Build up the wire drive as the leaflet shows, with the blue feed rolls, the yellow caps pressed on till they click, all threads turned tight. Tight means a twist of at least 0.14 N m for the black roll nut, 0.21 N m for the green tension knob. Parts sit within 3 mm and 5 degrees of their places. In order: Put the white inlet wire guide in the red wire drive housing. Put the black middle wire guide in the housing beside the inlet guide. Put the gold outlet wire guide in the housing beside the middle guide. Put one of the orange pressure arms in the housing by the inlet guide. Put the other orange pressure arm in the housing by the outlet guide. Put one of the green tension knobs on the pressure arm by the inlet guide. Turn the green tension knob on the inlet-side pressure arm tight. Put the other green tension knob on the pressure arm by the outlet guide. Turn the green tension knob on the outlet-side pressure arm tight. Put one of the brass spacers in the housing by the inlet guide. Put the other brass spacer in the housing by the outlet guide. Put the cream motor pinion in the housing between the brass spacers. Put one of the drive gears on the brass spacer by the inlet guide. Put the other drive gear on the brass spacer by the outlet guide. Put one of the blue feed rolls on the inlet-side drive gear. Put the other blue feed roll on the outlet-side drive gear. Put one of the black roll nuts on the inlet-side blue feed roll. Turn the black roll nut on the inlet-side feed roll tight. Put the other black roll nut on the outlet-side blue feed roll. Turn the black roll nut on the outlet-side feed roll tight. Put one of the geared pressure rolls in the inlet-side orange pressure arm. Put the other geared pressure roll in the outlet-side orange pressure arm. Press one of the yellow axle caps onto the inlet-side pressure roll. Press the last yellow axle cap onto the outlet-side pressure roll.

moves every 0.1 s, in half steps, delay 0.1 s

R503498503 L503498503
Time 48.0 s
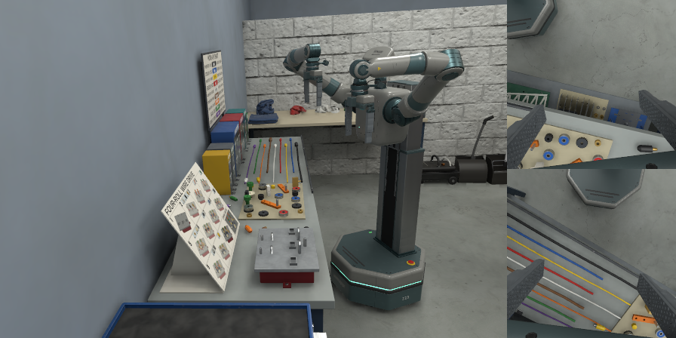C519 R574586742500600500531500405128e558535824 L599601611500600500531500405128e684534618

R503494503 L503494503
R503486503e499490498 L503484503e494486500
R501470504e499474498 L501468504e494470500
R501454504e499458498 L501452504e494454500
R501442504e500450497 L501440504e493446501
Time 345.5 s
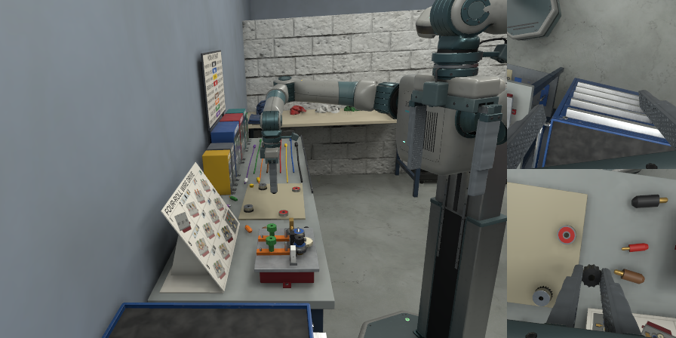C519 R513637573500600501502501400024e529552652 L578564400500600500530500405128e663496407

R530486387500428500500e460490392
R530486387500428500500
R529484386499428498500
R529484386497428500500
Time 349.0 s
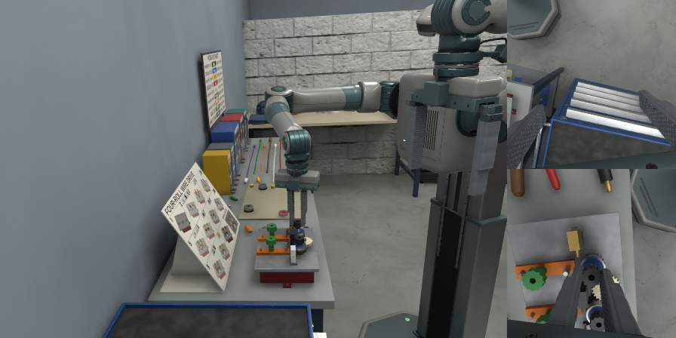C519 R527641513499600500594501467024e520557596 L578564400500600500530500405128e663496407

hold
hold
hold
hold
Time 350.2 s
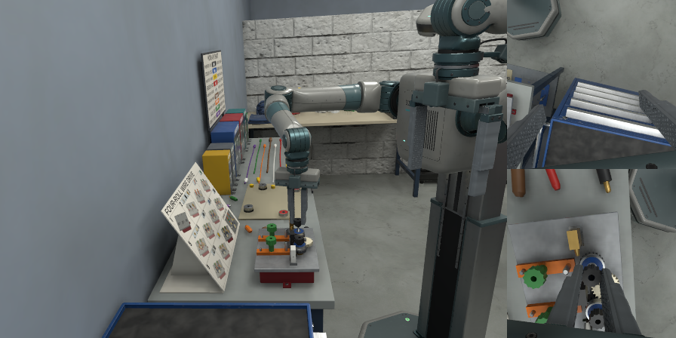C519 R527640513500600500594500467024e520556596 L578564400500600500530500405128e663496407

hold
R501500502
R501502502
R503506503
R503510503
R503512503
R501512502
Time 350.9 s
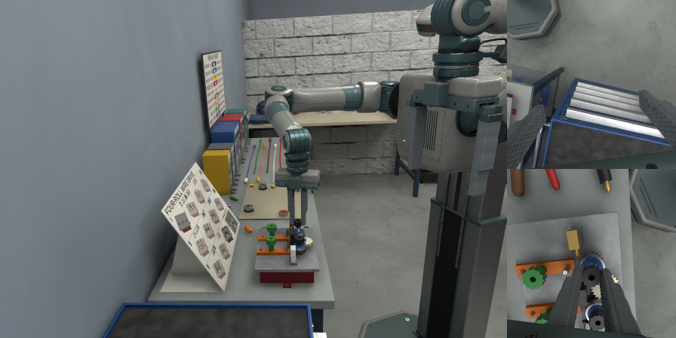C519 R527641513500600500594500467024e520557596 L578564400500600500530500405128e663496407

R501512502
R503510503
hold
hold
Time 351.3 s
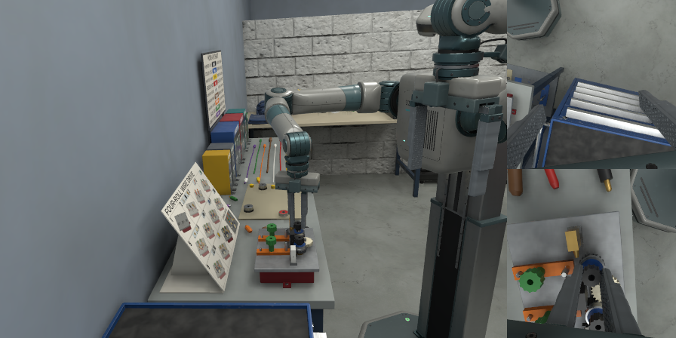C519 R527643513500600500594500467024e520558596 L578564400500600500530500405128e663496407

R500500503500508500500
R500500503500544500500
R500500503500586500500
R500500503500616500500
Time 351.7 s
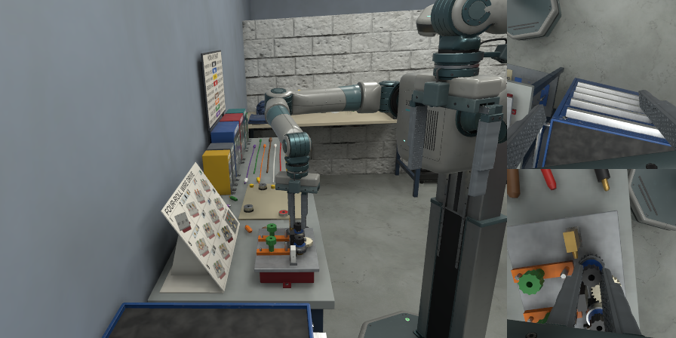C519 R527643513500600500589500455024e520558596 L578564400500600500530500405128e663496407

R500500503500628500500
R500500503500632500500e500502497
R500500503500634500500
R500500503500634500500
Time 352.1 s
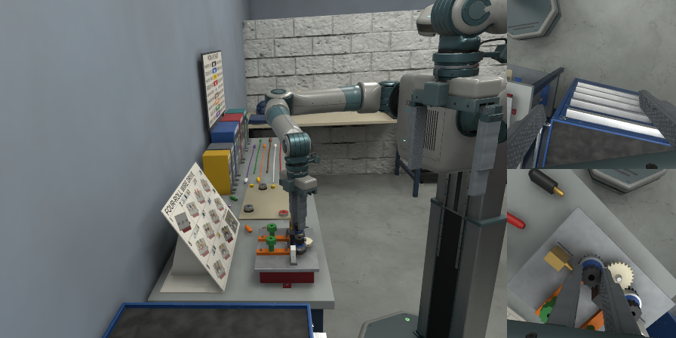C519 R527643513500600500535500406024e520558596 L578564400500600500530500405128e663496407

R500500503500634500500
R500500503500634500500e499502498
R500500503500634500500
R500500503500634500500
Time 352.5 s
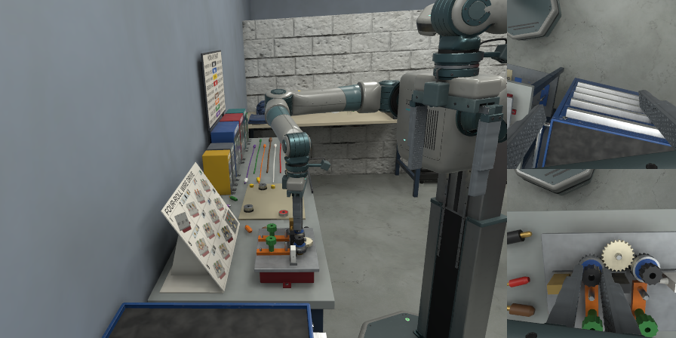C519 R527643513500600500458500409024e520559596 L578564400500600500530500405128e663496407

R500500503500634500500
R500500503500634500500e499500496
R500500503500632500500
R500500503500632500500
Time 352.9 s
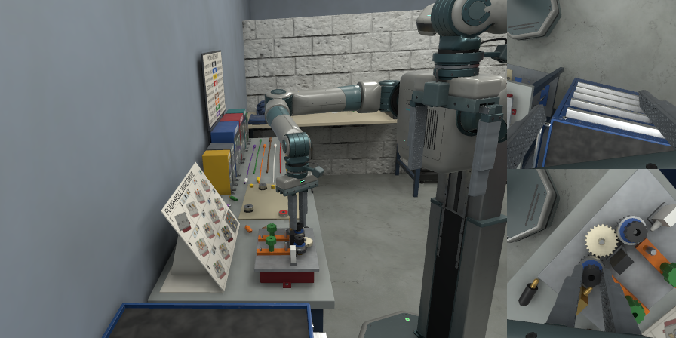C519 R527643513500600500406500466024e520559596 L578564400500600500530500405128e663496407

R500500503500634500500
R500500503500634500500
R500500503500634500500e499502496
R500500503500634500500
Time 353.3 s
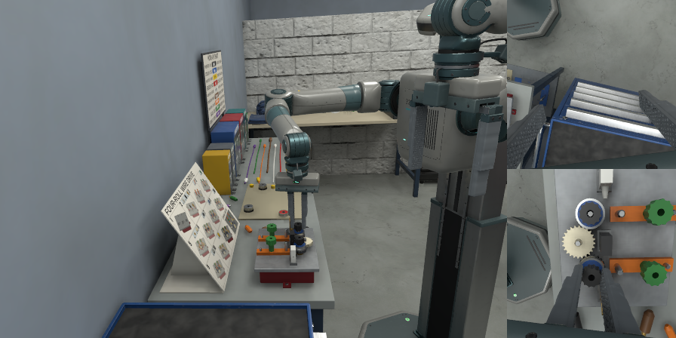C519 R527643513500600500409500542024e520559596 L578564400500600500530500405128e663496407

R500500503500634500500
R500500503500634500500
R500500503500632500500
R500500503500632500500e499500496
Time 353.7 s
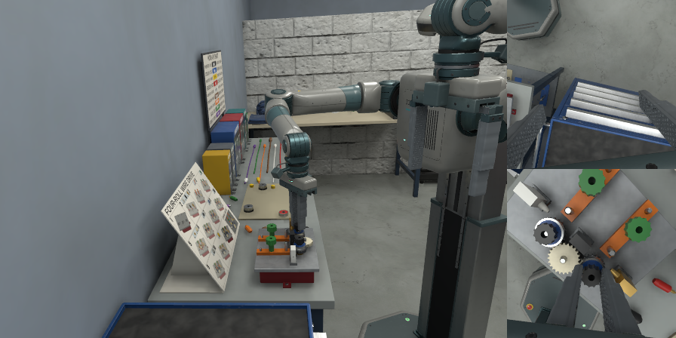C519 R527643513500600500466500594024e520559596 L578564400500600500530500405128e663496407

R500500503500634500500
R500500503500634500500
R500500503500634500500
R500500503500634500500
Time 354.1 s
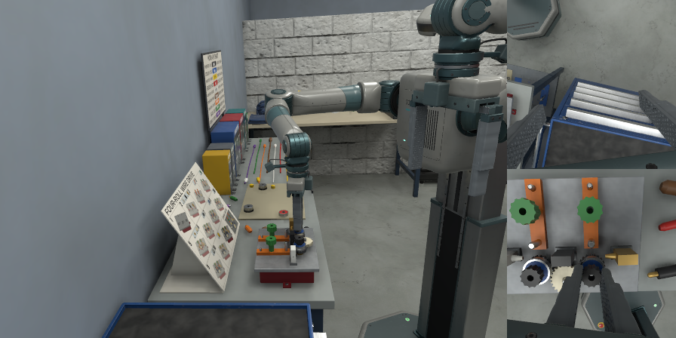C519 R527644513500600500542500591024e520559596 L578564400500600500530500405128e663496407

R500500503500626500500
R500500503500590500500e499498498
R500500503498548501500
hold
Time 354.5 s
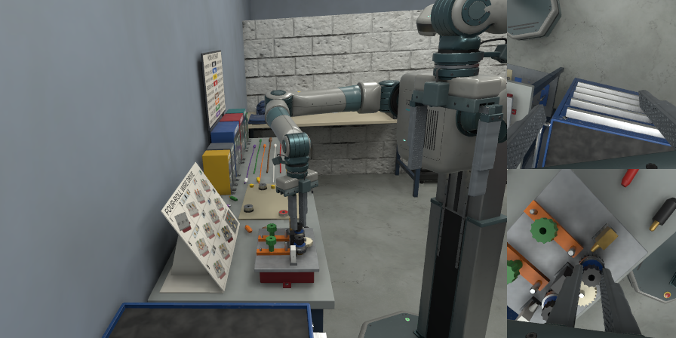C519 R527644513500600500589500546024e520559596 L578564400500600500530500405128e663496407

hold
hold
hold
R500500503500500500510
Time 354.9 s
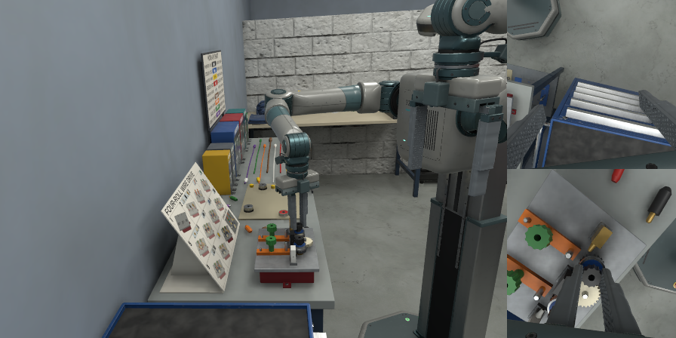C519 R527644513500600500591500542024e520559596 L578564400500600500530500405128e663496407

R500500503500500500506
hold
hold
R503492503
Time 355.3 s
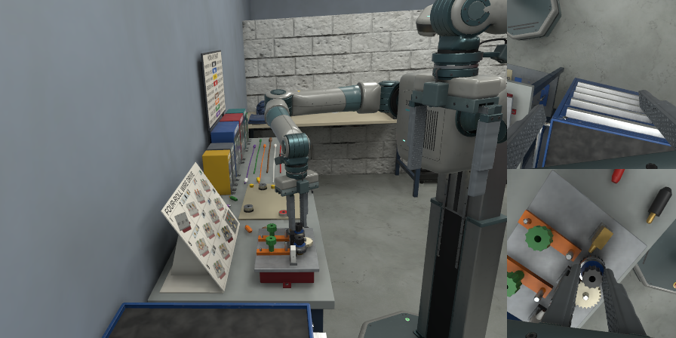C519 R527644513501600500591499542030e520559596 L578564400500600500530500405128e663496407

R503486503
R503484503498476501500
R501490502500434500500
R501494502500396500500
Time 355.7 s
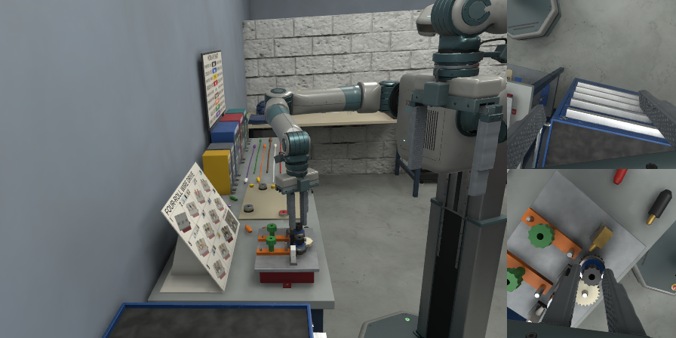C519 R527642513500600500584500554030e520558597 L578564400500600500530500405128e663496407

R501498502500376500500
R503498503500370500500
R503498503500368500500
R503498503498366501500e500500497
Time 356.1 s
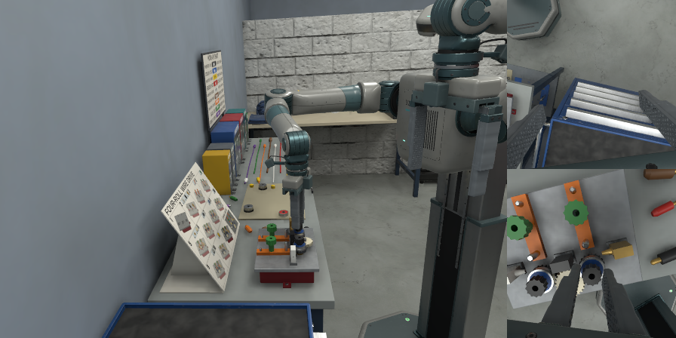C519 R527642513500600500525499597030e520559596 L578564400500600500530500405128e663496407

R501498502498366501500
R500498503498366501500
R500498503500366500500
R501498504500368500500
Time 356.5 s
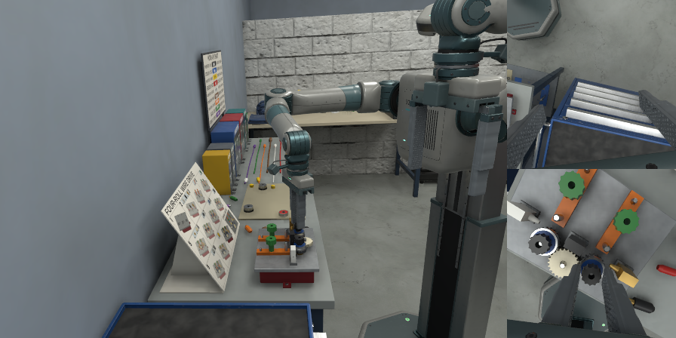C519 R527642513500600500449500586030e520558596 L578564400500600500530500405128e663496407

R503498503500368500500
R503498503500368500500e500500497
R501498502500366500500
R501498502500366500500
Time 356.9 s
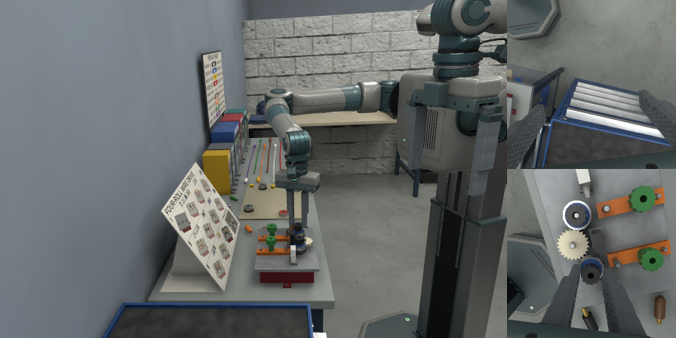C519 R527642513500600500403500525030e520558596 L578564400500600500530500405128e663496407

R501500502500366500500
R503500503500368500500
R503498503500368500500
R501498504500368500500e500496497 Le493500501
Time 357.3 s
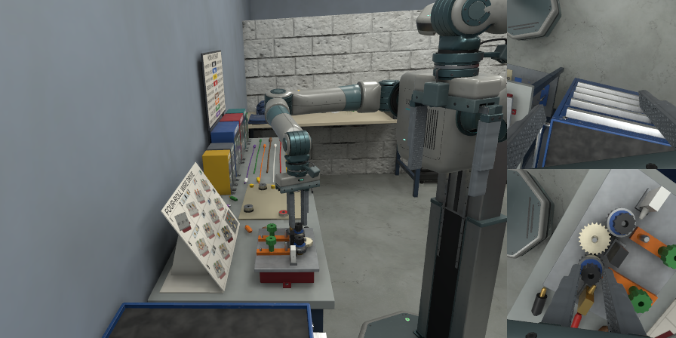C519 R527642513500600500414500449030e520559596 L578564400500600500530500405128e663496407

R501498502500366500500
R501498502500366500500
R501498502500366500500
R501498504500368500500
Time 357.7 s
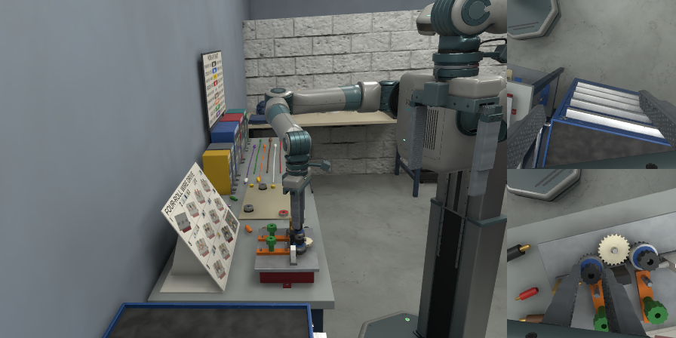C519 R527642513500600500475500403030e520558596 L578564400500600500530500405128e663496407

R501498504500368500500
R501502504500390500500
R503508503500432500500
R501510502500470500500
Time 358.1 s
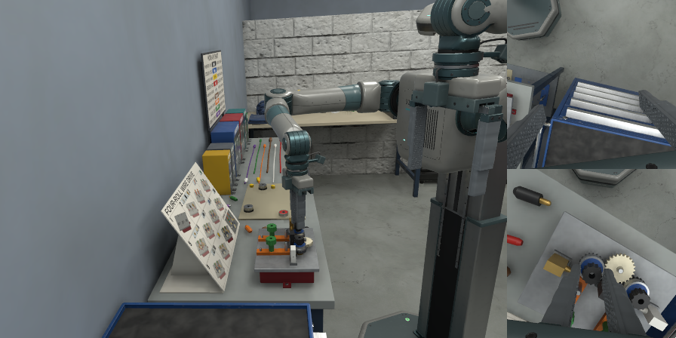C519 R527643513500600500539500408030e520559597 L578564400500600500530500405128e663496407

R501508502
hold
hold
R503498503500500500470
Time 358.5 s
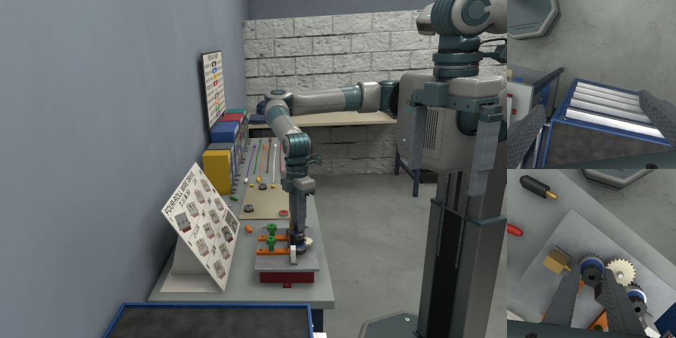C519 R527644513500600500543500410030e520559596 L578564400500600500530500405128e663496407

hold
hold
hold
R503498503500524500500
R503498503500568500500e499498496
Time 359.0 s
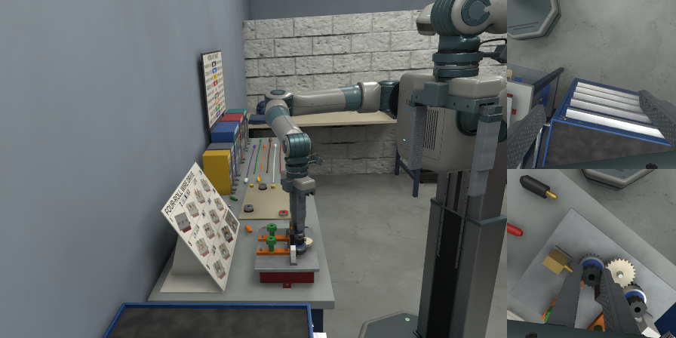C519 R527644513500600500542500409024e520559596 L578564400500600500530500405128e663496407

R503498503500608500500
R503498503500630500500
R503498503500636500500
R503498503500636500500
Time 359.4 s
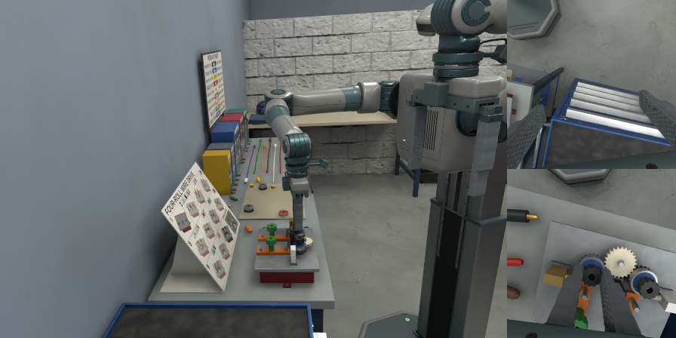C519 R527644513500600500483500401024e520559596 L578564400500600500530500405128e663496407

R503498503500636500500e499500496
R501498502500638500500
R501498502500638500500
R501498502500638500500
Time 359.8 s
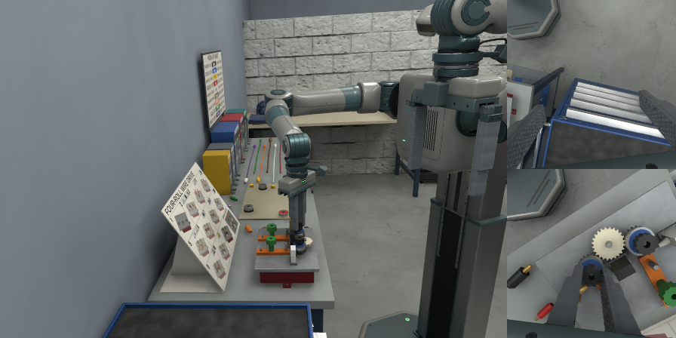C519 R527644513500600500417500444024e520559596 L578564400500600500530500405128e663496407

R501498502500638500500
R501498502500638500500
R500498500500638500500
R500498500498638501500e500502497
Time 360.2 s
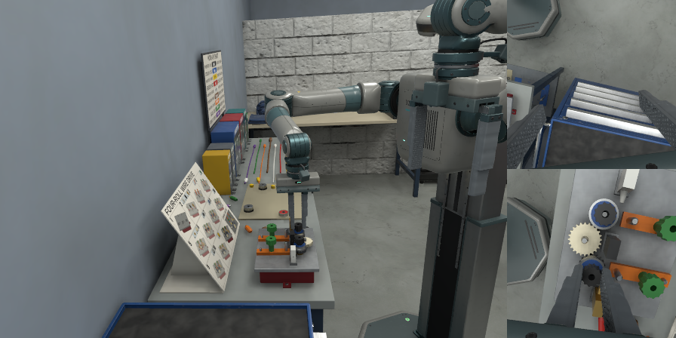C519 R527644513500600500402500522024e520560596 L578564400500600500530500405128e663496407

R500498500498638501500
R498498501498638501500
R498498501500638500500
R498498501500638500500e500502497
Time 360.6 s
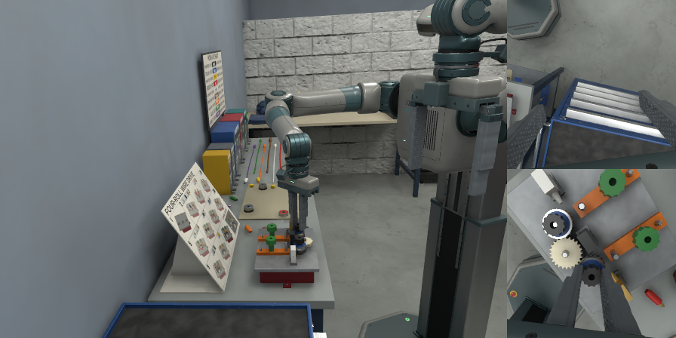C519 R527644513500600500448500586024e520561596 L578564400500600500530500405128e663496407

R498498501498638501500
R498498501498638501500
R497498503500638500500
R497498503500638500500
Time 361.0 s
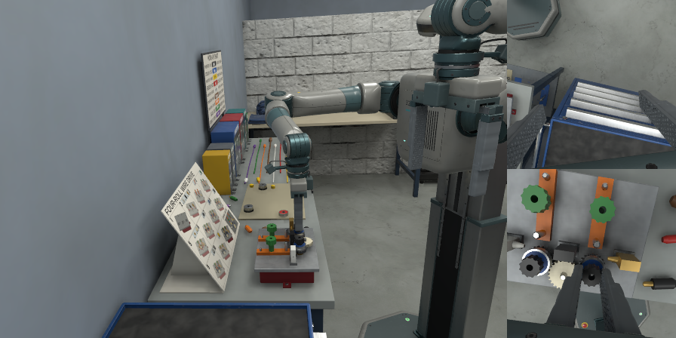C519 R527644513500600500527500596024e520561596 L578564400500600500530500405128e663496407

R498498504500614500500
R498498504501570502500
R498498504501532502500
hold
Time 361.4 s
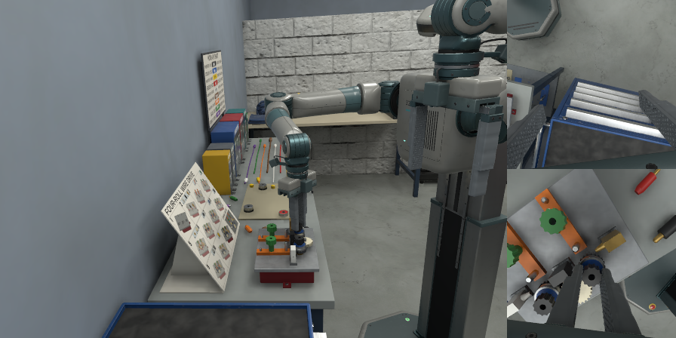C519 R527644513500600500576500565024e520562596 L578564400500600500530500405128e663496407

hold
hold
R498498504500498500510
R498498504500498500506
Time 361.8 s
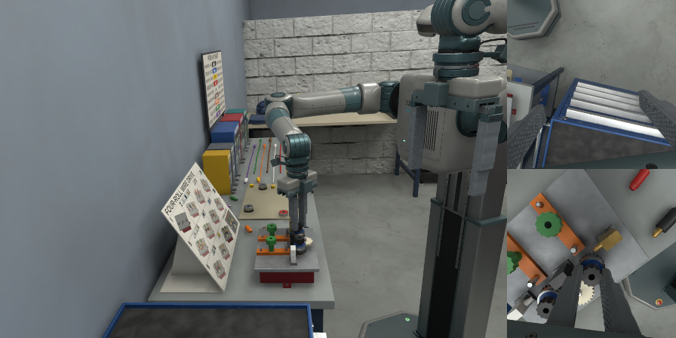C519 R527644513500600500578500563027e520562596 L578564400500600500530500405128e663496407

hold
R503492503
R503486503498492501500
R503486503498456501500e499484496
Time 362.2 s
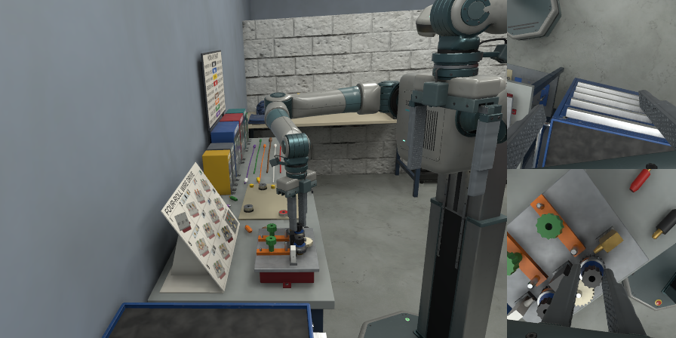C519 R527644513501600500577499563030e520561597 L578564400500600500530500405128e663496407

R500490503500414500500e500486494
R501496502500384500500
R501498502500372500500
R501498502498368501500
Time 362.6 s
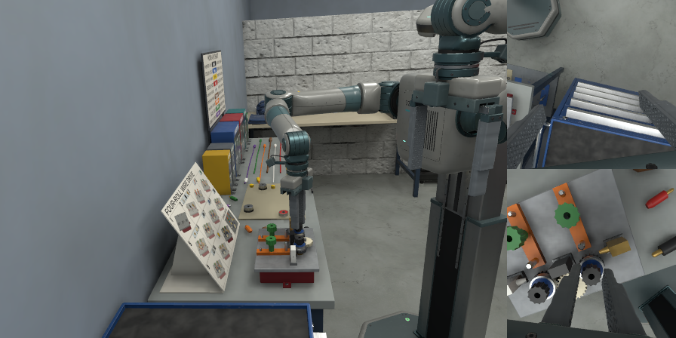C519 R527642513500600500539500592030e520560596 L578564400500600500530500405128e663496407

R503498503498366501500
R503498503500366500500
R503498503500368500500
R501498502500368500500
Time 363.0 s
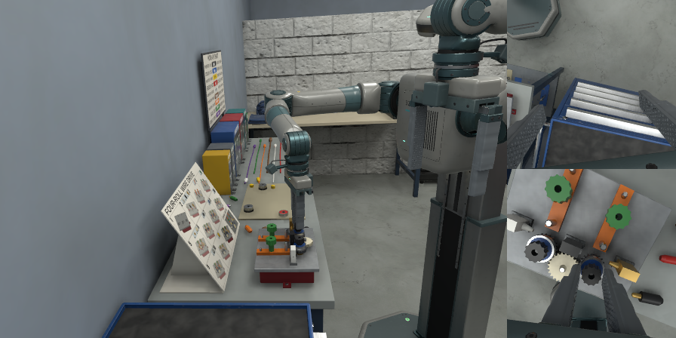C519 R527642513500600500462500592030e520560596 L578564400500600500530500405128e663496407

R500498503500368500500e500496497
R500498503500366500500
R501498504500366500500
R503498503499366498500
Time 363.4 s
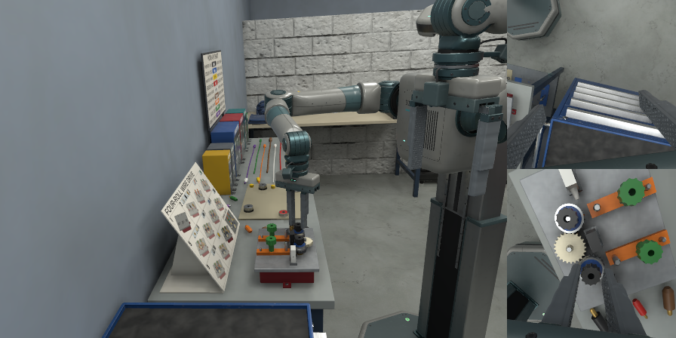C519 R527642513500600500408500539030e520559596 L578564400500600500530500405128e663496407

R503498503499368498500
R501498502500368500500
R501498502500368500500e499498498
R501498502500366500500
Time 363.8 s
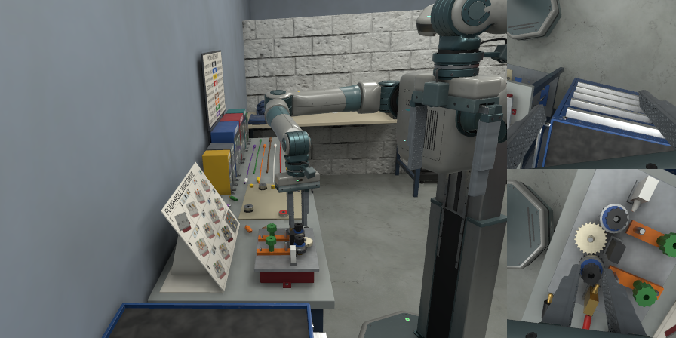C519 R527642513500600500407500462030e520559596 L578564400500600500530500405128e663496407

R503498503500366500500
R503498503500366500500
R501498504500368500500
R500498503500368500500e499500498
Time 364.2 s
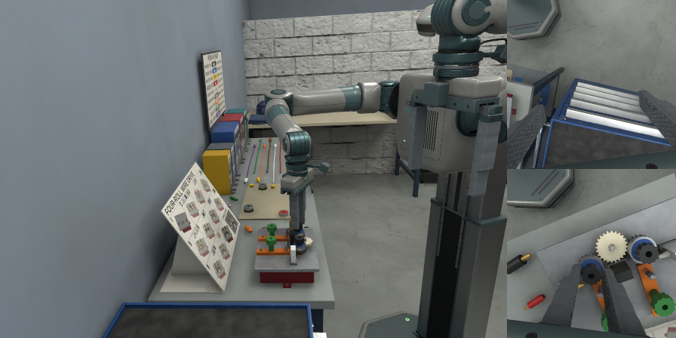C519 R527642513500600500461500408030e520559596 L578564400500600500530500405128e663496407

R500498503500368500500
R501498502500366500500
R503500503500374500500
R503506503500410500500
